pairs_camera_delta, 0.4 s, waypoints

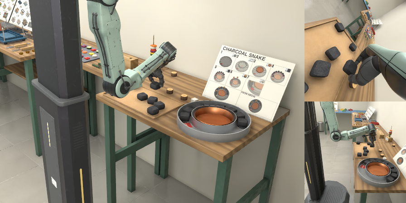R 25 -102 1964, 22 74 63, -71 -32 63, 25, tips 19 25 149, 20 86 150, 8 53 81, -13 49 72. Base. Camera 836, 3 -90 -43

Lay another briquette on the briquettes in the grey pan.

position x=+68 y=-7 z=-45 rotation rx=-0.4 ry=+0.3 rz=+0.5 grip=-15 thumb thumb_x=+1 thumb_y=+16 thumb_z=-3 index index_x=+2 index_y=-14 index_z=-3 middle middle_x=+0 middle_y=+1 middle_z=-5 ring ring_x=+0 ring_y=+2 ring_z=-4 | base forward=+0 left=+0 turn_left=+0.0
